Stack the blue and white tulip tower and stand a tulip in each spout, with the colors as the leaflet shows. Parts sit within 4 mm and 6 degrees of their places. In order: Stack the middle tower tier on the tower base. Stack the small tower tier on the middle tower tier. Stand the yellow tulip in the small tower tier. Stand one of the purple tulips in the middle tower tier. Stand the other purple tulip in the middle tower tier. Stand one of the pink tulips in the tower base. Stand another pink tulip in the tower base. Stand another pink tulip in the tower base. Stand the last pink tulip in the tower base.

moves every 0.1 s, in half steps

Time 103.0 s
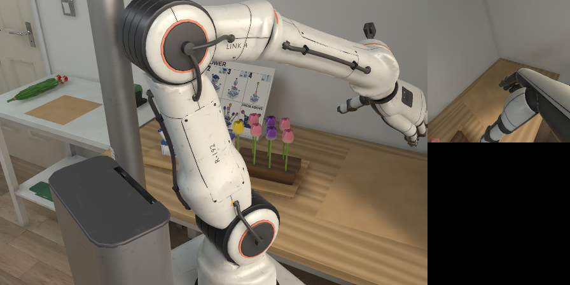C529 R601614482490568573597521494136t521485675i530648677m506649678r482650673l460647646e489537382

hold
B499503500
B497511500
B495523500
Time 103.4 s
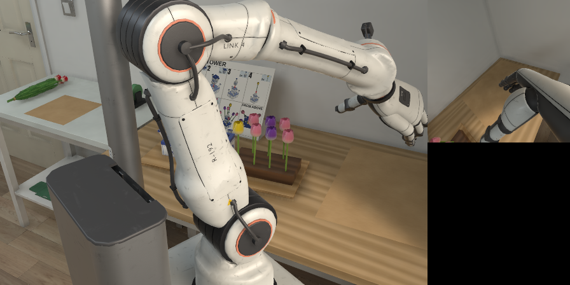C529 R600614483490568573597522494136t521485675i530648677m506649678r482650673l460647646e487537384

B493534500
B490543501
R497500502 B488551501
B487558500
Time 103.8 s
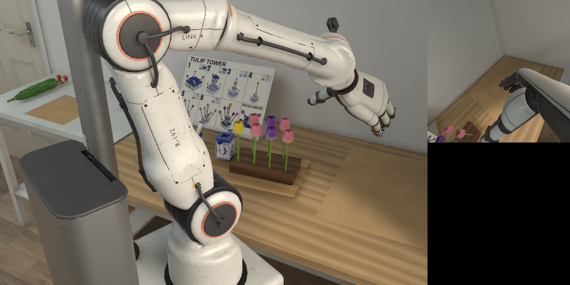C529 R582614498490568573597521494136t521485675i530648677m506649678r482650673l460647646e473537396

B486561500
B485563501
B486563501
B486561501
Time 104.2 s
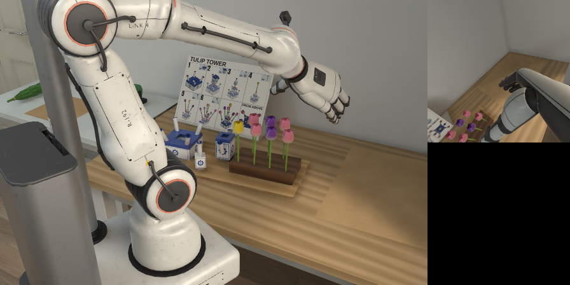C529 R561614516490568573598521494136t521485675i530648677m506649678r482650673l460647646e452537413

B487558500
B488551500
B491542501
B493532501
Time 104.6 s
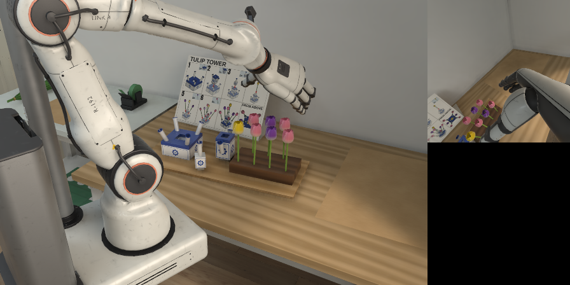C529 R543614530490568573598521494136t521484675i530648677m506649678r482650673l460647646e434537428

B495521500
B497510500
hold
hold
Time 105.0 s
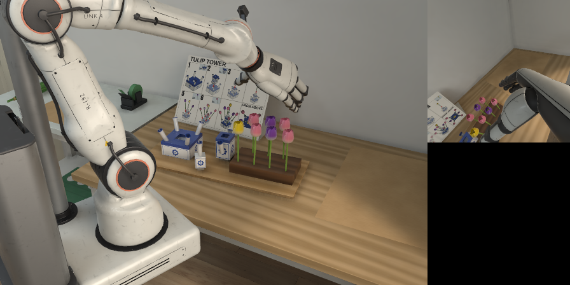C529 R541614532490568573598521494136t521484675i530648677m506649678r482650673l460647646e429537432

hold
hold
hold
Ri501500500r500495501
Ri502500500m501500500r500467498l502482507
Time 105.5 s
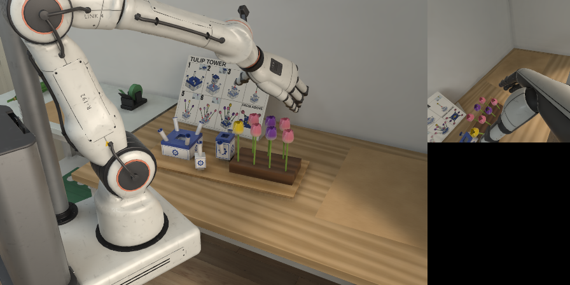C529 R541614532490568573598521494136t521485675i530648677m506649678r482649673l460647646e430537432

Ri503500500m502500500r502419471l506440504
Rm503500500r503417436l510412472
Rr503449428l508432436
Rr501487452l503470440
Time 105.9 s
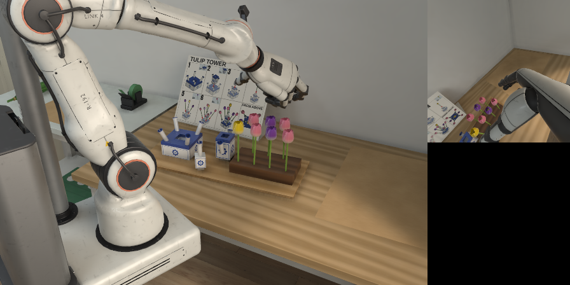C529 R540614532490568573598521494136t521484675i533648677m508649678r485557613l469557620e430537432

Ri501500500r501500482l501498469
Rl500502490
R499502503t500504501i500493501m500496500r500500498l501501495
R492508518t500509501i500488501m500491500
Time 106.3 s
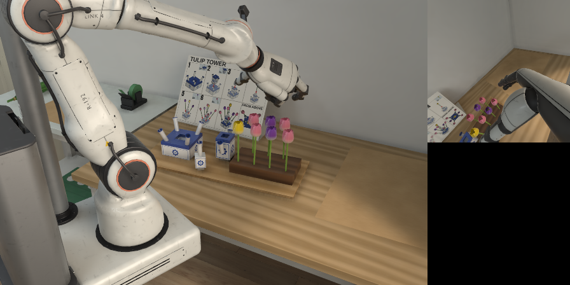C529 R540614533490568573598521494136t521485675i534646678m509648678r486557595l470555586e430537432

R485510534t500511501i500486500m500488500r500500499
R478500547t500513500i500489500m500488500
R475484553t500512500i500488500m500488500
R472470560t500512500i500487500m500488500
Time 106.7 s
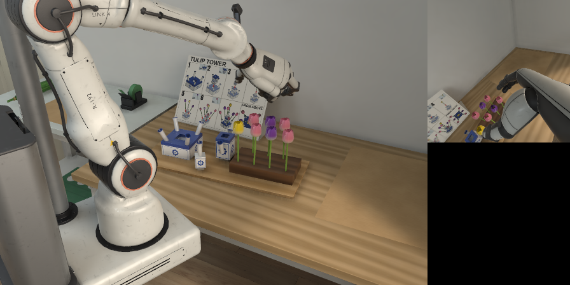C529 R536614542490568573598521494109t522501676i533629678m509633678r486557594l470555585e434536430

R467462569t500513500i500488500m500488500
R462460576t500513500i500495500m500488500
R461468582498500501500i500495500m500495500
R462486579495502498500t500503500m500495500
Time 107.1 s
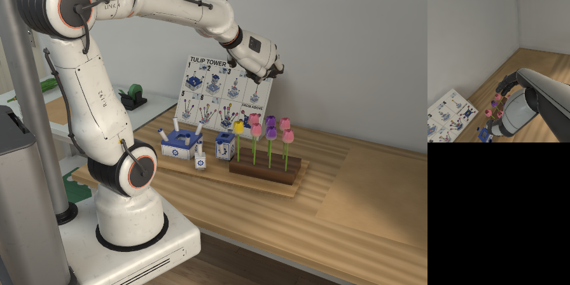C529 R528606559490569572598521493081t522516677i533618678m509619678r486557594l470555585e441535430

R464504575491504496500i500499500m500499500
R466522570483508494500t500508500i500496500m500494499r500500498l500501498
R466538567477510492500t500501500i500499500m500498500r500501500l500501500
R468554566474512490500t500507500i500496500m500496500r500500499l500500499
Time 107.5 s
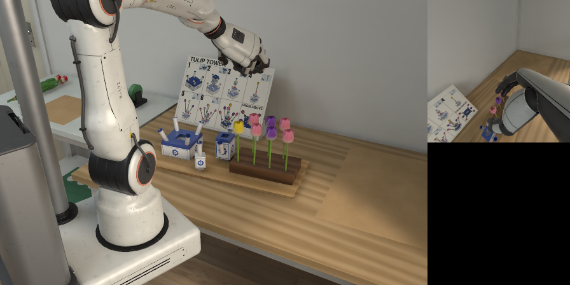C529 R521611574497578563598515485072t522521677i533614678m509615677r486557593l470556584e451533442

R472568561471512489500t500497500i500501500m500500501r500500501l500500501
R475576553469512490500
R477578545472512491500l501500501
R480580541472512491500
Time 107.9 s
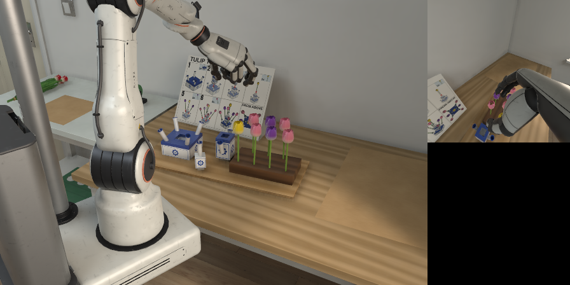C529 R516625584508589545597504474074t522519677i533614678m509615678r486557593l469556584e457536467

R480582539469512490500
R483586535469512490500
R485588534469512490500
R487588530471512489500
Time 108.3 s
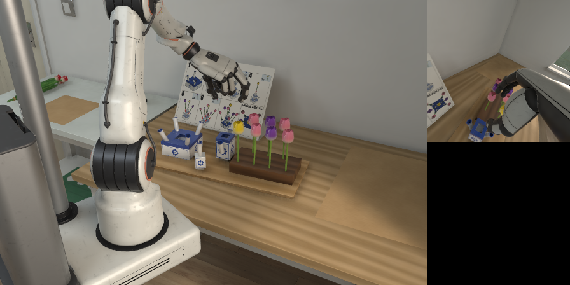C529 R513644592519596522593489466075t522518677i533615678m509615678r486557594l470556585e457547494

R486588528472510491500
R488586523477508492500
R491582517483506494500
R494570510488504495500
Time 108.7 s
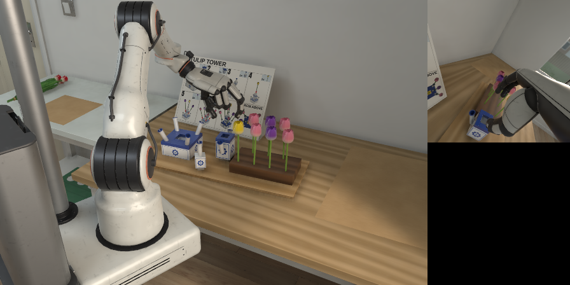C529 R511663597527596500589475462075t522518677i533615678m509615678r486557594l470556585e456565514

R497554506
R498536501500500500500
R499522498
hold
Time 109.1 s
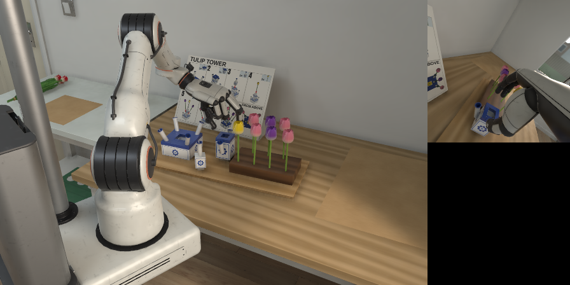C529 R510675598528596495588472462075t522518677i533615678m509615678r486557594l470556585e456571519

hold
R501498497
hold
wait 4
R500496496
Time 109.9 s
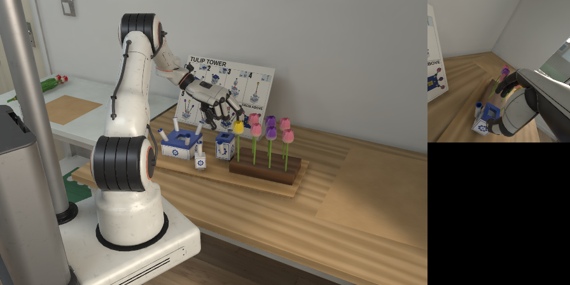C529 R510676598528596496588473462075t522518677i533615678m509615678r486557594l470556585e456571519

R499494494
hold
hold
hold
R497508495500502500500
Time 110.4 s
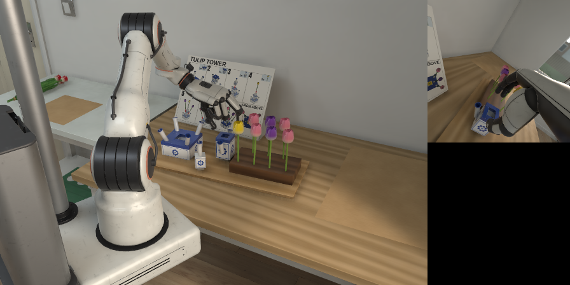C529 R510675598528596496588473462075t522518677i533615678m509615678r486557594l470556585e456571518

R493518492
R494532494500502500500
R497542495
R498544497
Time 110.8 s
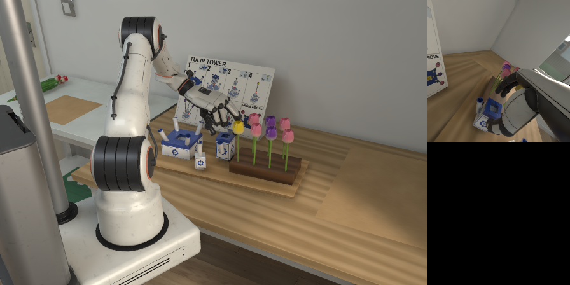C529 R509682597528596495588472460075t522518677i533615678m509615678r486557594l470556585e456574521

R499536498
R501524497
R500516496
R500508496
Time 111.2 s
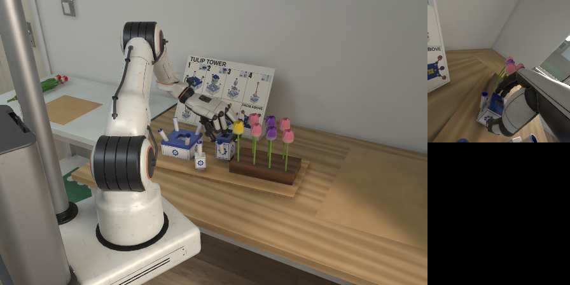C529 R509689597528596495588472460075t522518677i533615678m509615678r486557594l470556585e456578523

hold
hold
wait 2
Rt500506500i500495500m500494500
Rt500512500i500489500m500488500
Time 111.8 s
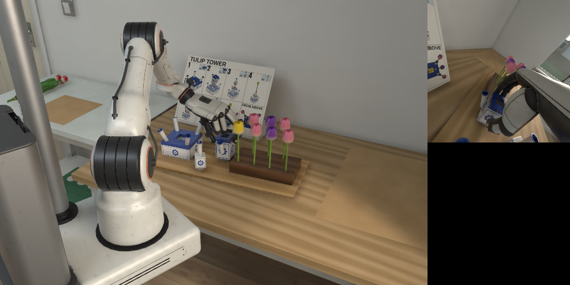C529 R509689597528596495588473460070t522521677i533612678m509611678r486557594l470556585e456578523

Rt500512500i500488500m500487500
Rt500510500i500495500m500499500
Rt500500499i500502500m500500499r500500499l500500499
R499498498t500507498i500499499m500497497r500500496l500500497
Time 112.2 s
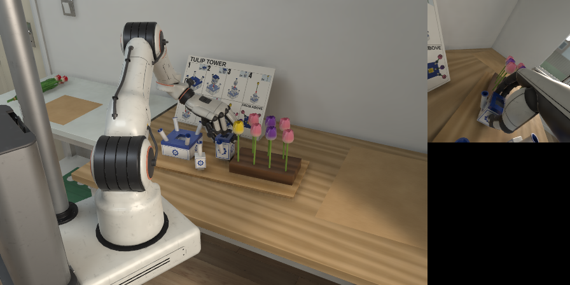C529 R509689597528596495588473460056t522529676i534606678m509606678r486557593l470556584e456578523

Rt501513497i499493498m500491497l501500496
Rt501514498r500500496l501501496
Rt501517497i499491499m500489498r500500496l501501496
Rt501518497r500500496
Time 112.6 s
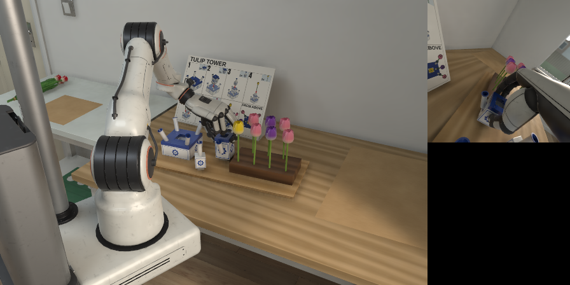C529 R509689597528596495588473460053t522530676i533604677m509604677r486557588l470557579e456578523

Rm500489498r500501496l500501497
Rr500501496l500501497
Rr500501496l500501497
R499486498
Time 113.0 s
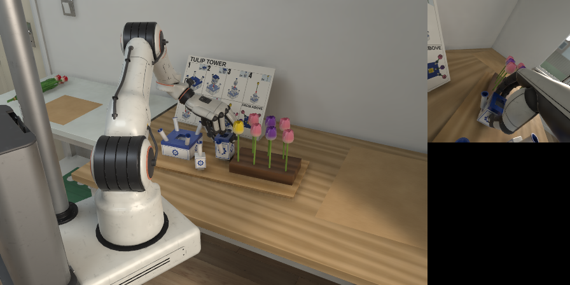C529 R509689597528596495588473460052t522529676i533603678m509603678r486558583l470558576e456578523

R499468498r499501497l500501497
R498446497502496499500
R496428497500488500500
R490424499500480500500m500491498r500502499l500501499
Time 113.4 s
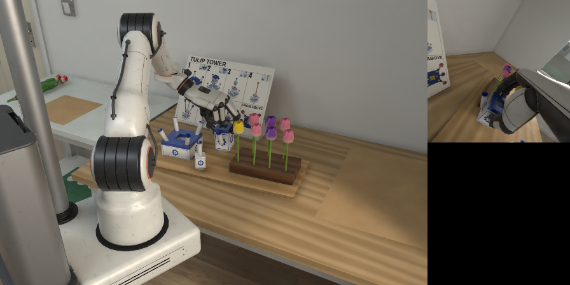C529 R509677597528596497590473466052t522529676i533603678m509603678r486559580l469559573e456571519

R487434501500470500500
R484446500499464498500
R482452501499462498500t501519496i500493499r499502499
R479456503500462500500
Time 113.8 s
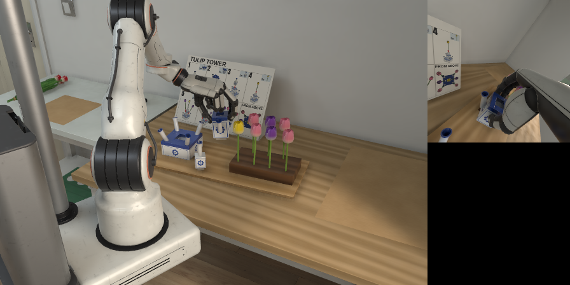C529 R505667599528596504596472492052t522529676i534603678m509603678r486561579l469560572e453558508

R475460505502462499500
R471464505502464499500
R469468506500462500500
R466472510501462502500
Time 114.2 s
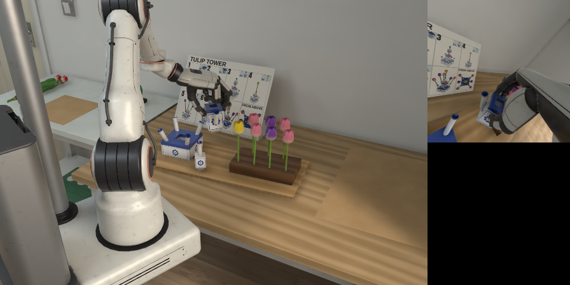C529 R498660601526596512594472520052t522529676i534603678m509603678r485561579l468560572e452549497

R465476511501464502500
R462480510501462502500
R462486510501462502500
R462492510503462501500
